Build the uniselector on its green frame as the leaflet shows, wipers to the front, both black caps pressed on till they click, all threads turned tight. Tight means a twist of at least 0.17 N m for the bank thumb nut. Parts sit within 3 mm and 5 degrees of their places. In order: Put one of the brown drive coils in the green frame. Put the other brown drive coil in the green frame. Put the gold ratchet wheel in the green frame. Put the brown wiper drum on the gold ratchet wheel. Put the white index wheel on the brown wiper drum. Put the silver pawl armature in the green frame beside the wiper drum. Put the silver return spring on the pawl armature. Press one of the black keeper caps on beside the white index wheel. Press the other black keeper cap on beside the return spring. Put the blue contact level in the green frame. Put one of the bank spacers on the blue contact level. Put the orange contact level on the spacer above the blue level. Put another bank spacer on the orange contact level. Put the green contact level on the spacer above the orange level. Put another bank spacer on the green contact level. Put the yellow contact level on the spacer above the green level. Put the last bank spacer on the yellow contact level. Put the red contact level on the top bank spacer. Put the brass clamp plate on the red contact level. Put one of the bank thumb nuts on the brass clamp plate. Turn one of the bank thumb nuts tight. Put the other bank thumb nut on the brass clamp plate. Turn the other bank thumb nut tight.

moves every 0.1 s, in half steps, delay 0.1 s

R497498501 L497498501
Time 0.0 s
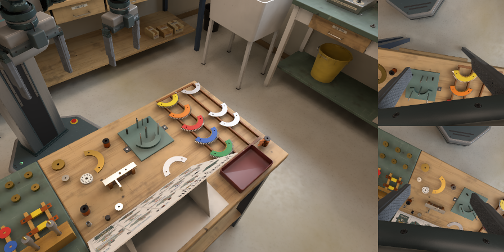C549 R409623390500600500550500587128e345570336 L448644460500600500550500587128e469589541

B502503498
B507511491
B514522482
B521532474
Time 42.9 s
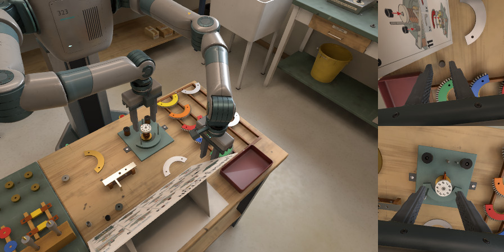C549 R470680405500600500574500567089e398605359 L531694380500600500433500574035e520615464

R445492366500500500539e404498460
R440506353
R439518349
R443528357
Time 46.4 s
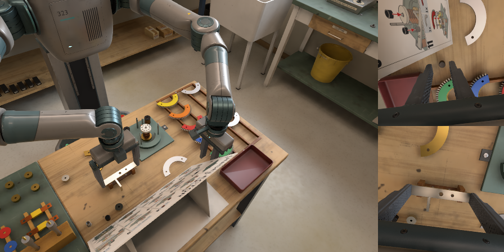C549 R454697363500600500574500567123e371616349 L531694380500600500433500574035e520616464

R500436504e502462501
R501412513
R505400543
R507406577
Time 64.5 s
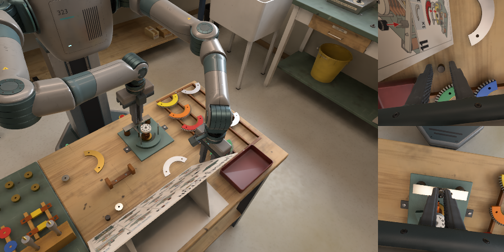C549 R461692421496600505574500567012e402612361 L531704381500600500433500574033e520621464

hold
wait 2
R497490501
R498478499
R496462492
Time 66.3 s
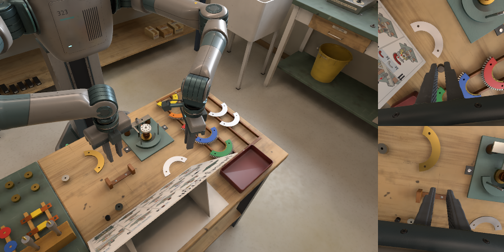C549 R449685365498600503574499567023e365609349 L507683393501600499489501599015e528607476

R493520335 L345466578504630501500
R502524347495500496500 L355480574504614501500
R510528365 L370500567504594501500
R516530401 L404518552502566501500
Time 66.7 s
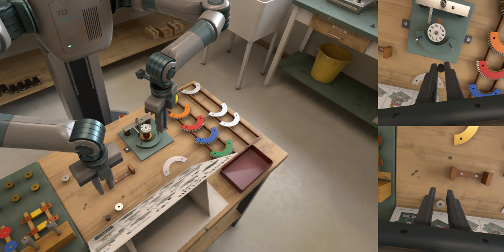C549 R448689338500600502574499567023e364612348 L482678404501600499556500583015e527603475

R515530437 L439528533501540503500
R513522471 L470526519
R508512490 L488516508
L496506505500502500500
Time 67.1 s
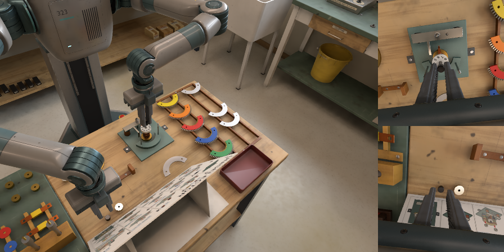C549 R450694327500600501574499567023e368615349 L471683409500600500574500567015e527606473

hold
hold
hold
hold
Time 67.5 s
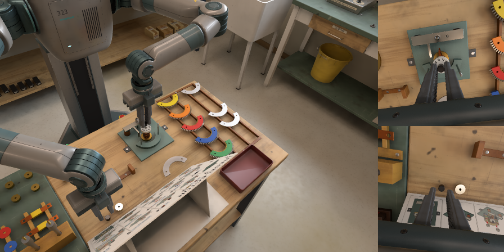C549 R450694327500600500574500567023e368615349 L471683410500600500574500567015e526606473

hold
R502496505 L501498503
L503498503
hold
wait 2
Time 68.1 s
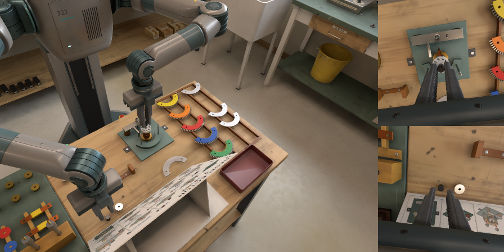C549 R450694327500600500574500567023e368615349 L472683410500600500574500567015e527606473

L499500502
hold
L500504500
L500506500
L500510500
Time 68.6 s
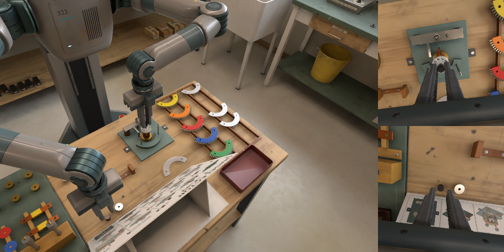C549 R450694327500600500574500567023e368615349 L472684409500600500574500567015e526607473

L499510502
L499510502
L500510504
L500510504
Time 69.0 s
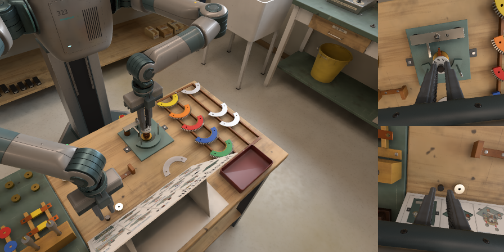C549 R450694327500600500574500567023e368615349 L472686409500600500574500567015e526608473

hold
L499504502
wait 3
L501504503
L501510503
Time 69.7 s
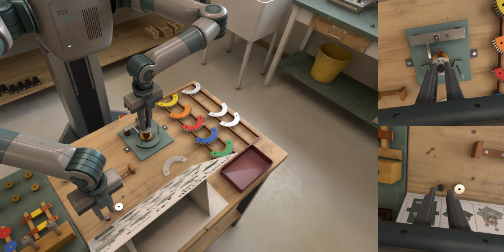C549 R450694327500600500574500567023e368615349 L472687409500600500574500567015e526608473

L501514503
R501498503 L501518503
L501522503
L499524502
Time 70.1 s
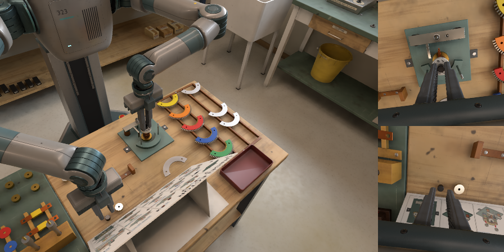C549 R450694327500600500574500567023e368615349 L472687409500600500574500567015e527609473

hold
L499518502
L499506502
L499496502
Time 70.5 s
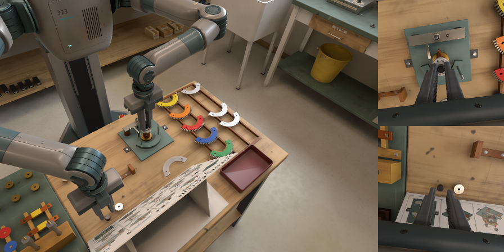C549 R451694327500600500574500567023e369615349 L472688409501600500574500567015e526609473

L499494502
hold
hold
L499492502
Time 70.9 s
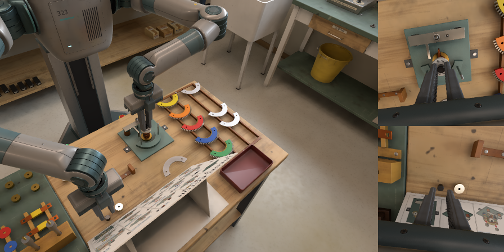C549 R451694327500600500574500567023e368615349 L472688409500600500574500567015e526609473

L499490502
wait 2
R499508504500500500511
R499520504
R497536503
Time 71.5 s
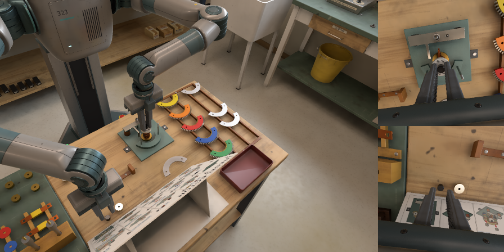C549 R451695327500600500574500567034e368616349 L472688409500600500574500567015e527609473

R499546504
R499542502
R499532504
R499516502
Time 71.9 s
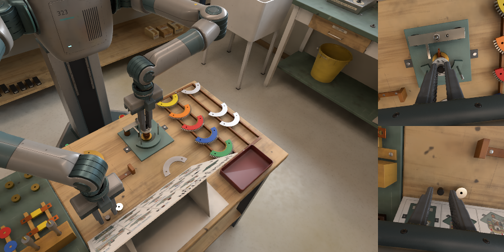C549 R450702327500600500574500567034e369620349 L472688409500600500574500567015e526609473

hold
hold
hold
hold
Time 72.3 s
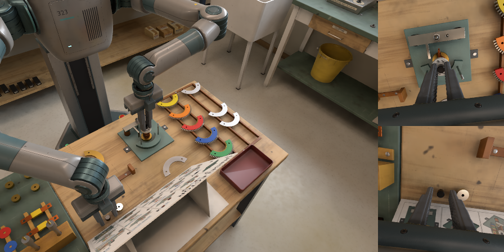C549 R450704327500600500574500567034e369620349 L472688409500600500574500567015e526609473

hold
hold
R497498503
hold
hold
hold
L499498502
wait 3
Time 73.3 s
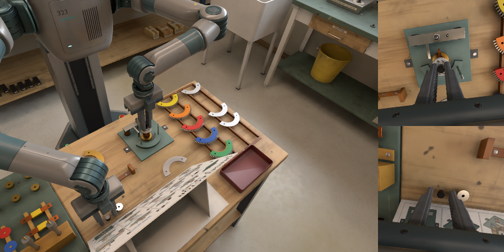C549 R450704327500600500574500567034e369620349 L472688409500600500574500567015e526609473

hold
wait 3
R499496502500500500466 L499498502500500500510
hold
hold
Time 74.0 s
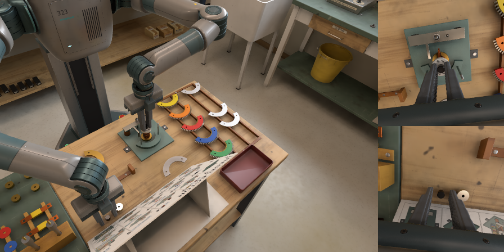C549 R450704327500600500574500567034e369620349 L472688409500600500574500567025e526609473

hold
hold
hold
hold
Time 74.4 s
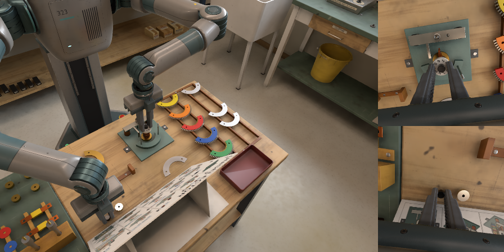C549 R450704327500600500574500567015e369620349 L472688409500600500574500567025e526609473

R499488502 L500486504
R499472502 L500466504
R500452504 L521448506
R500434511 L555440508500500500540
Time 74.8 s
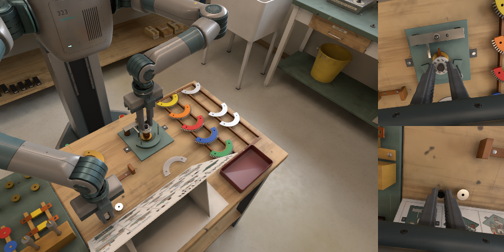C549 R450701327500600500574499567015e368619349 L472684409501600500574500567025e527607473

R504430536 L598452513500500500540
R509438574 L635474516500500500540
R515452614 L658500518500500500540
R517462643 L668518520500500500540
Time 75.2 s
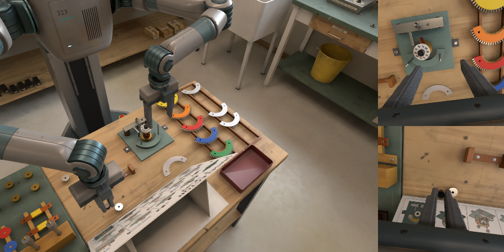C549 R451691337501600500574500567015e367613349 L492678411500600500574500567105e534605485

R519468661 L668530520500500500523
R519472667e534480506 L665538521e529524564
R517476671 L651548518
R519478672 L629558516
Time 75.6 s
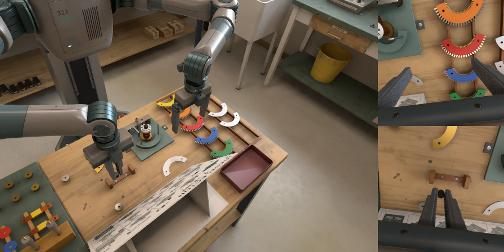C549 R454686363501600499574500567015e370610349 L519685414499600500574500567128e539609497

R519480672 L592558511
R519480672 L553552507
R517484671 L522536504
R518486669
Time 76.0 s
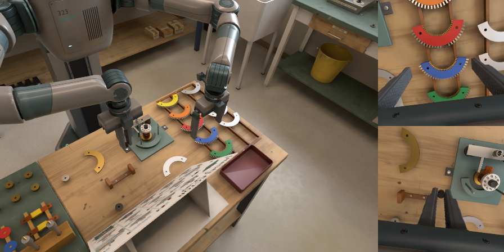C549 R458683391500600499574500567015e382608353 L531694416499600500575500567128e540614500

R517490660e600492540
R515496642
R510504610 L498498499
R506512575
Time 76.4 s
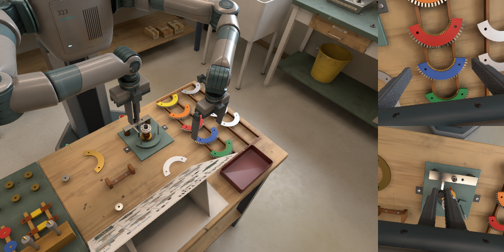C549 R461682416500600499574500567015e398607359 L532695416500600500574500567128e540615500

R502512541
R500508517
R498504506500498500500
R497500501
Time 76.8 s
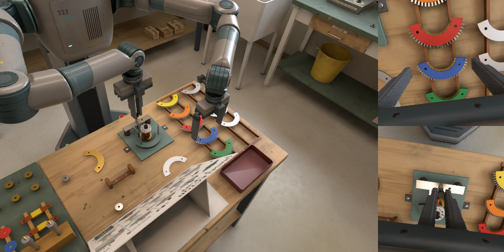C549 R461684421500600500574500567015e402608361 L532695416500600500574500567128e540615500

L497498501
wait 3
R496500499 L496498500
R497500497
hold
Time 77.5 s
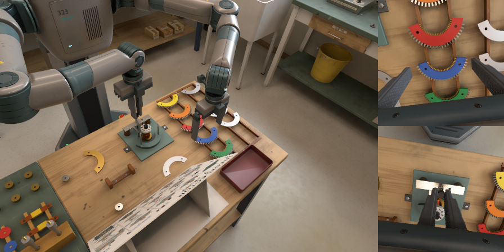C549 R461684421500600500574500568015e402608361 L531695416500600500574500567128e540615500

hold
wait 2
R497502501
R497504503
R497508503
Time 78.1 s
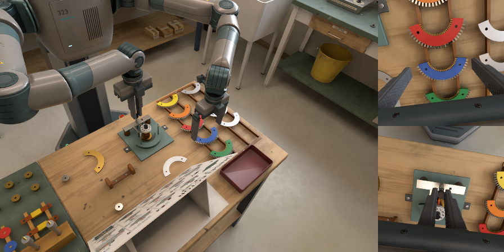C549 R461684420500600500574500568015e402608361 L531695416500600500574500567128e540615500

R497510503
R497510501
R497510501
R498508499
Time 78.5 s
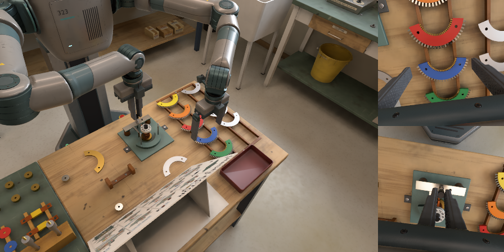C549 R461686421500600500574500568015e402610361 L531695416500600500574500567128e540615500

R497508501
hold
hold
hold
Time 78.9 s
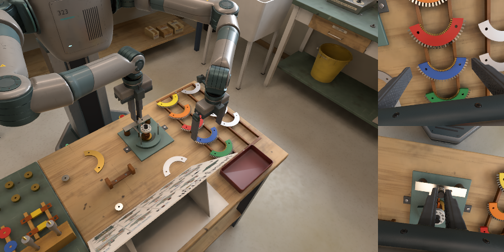C549 R461688421500600500574500568015e402610361 L531695416500600500574500567128e540615500

R498504499
R498508499
R498514499
R498518499
R498522499 L498498499
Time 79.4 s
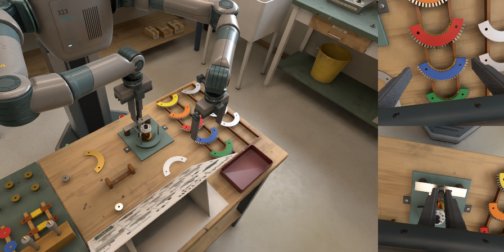C549 R461688421500600500574500568015e402611361 L531694416500600500574500567128e540615500

R498524499
R498522499
hold
R497504501
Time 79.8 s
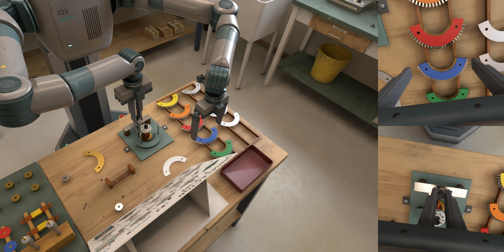C549 R461689421500600500574500568015e402612361 L531695416500600500574500567128e540615499

R497494501
R497492501
R497490501
hold
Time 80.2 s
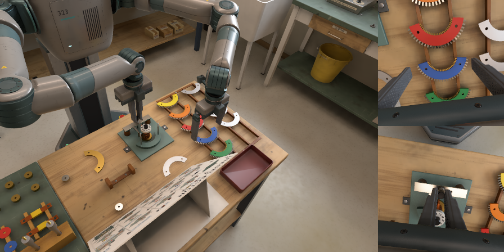C549 R461689421500600500574500568015e402612361 L531695416500600500574500567128e540615499

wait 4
R497488501
hold
hold
L499514504
L500530506500498500500
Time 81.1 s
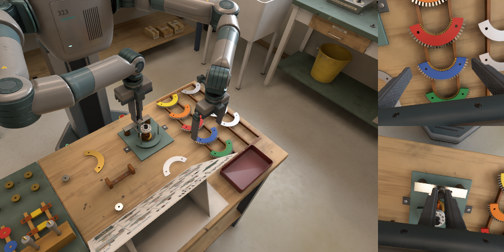C549 R461689421500600500574500568015e402611361 L531695416500600500574500567128e540615500

L500542506
L500538504
L499526502
L497512501
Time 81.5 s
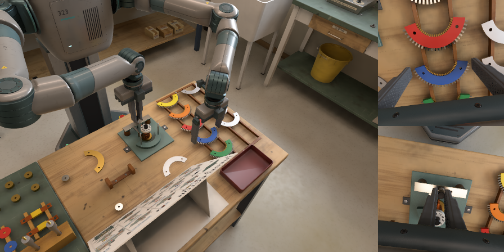C549 R461689421500600500574500568015e402611361 L532702416500600500574500567128e540618500

hold
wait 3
R497498501
hold
hold
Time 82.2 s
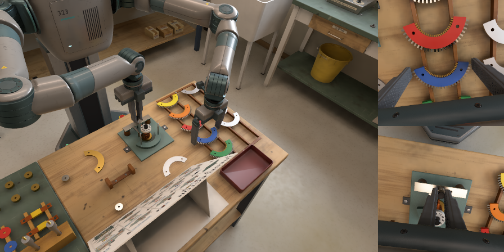C549 R461689421500600500574500568014e402611361 L532702416500600500574500567128e540619500

hold
hold
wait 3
R497498501500500500510 L497498501500500500489
hold
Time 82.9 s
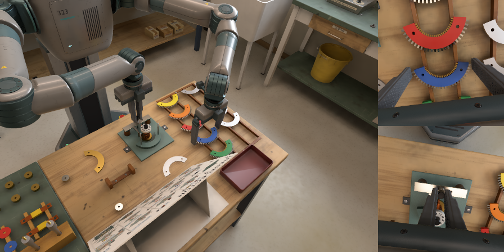C549 R461689421500600500574500568016e402612361 L532702416500600500574500567123e540619500

hold
hold
R498494499 L497494501500500500493
R498476499 L497482501500500500504
R492460493500506500500 L496466500
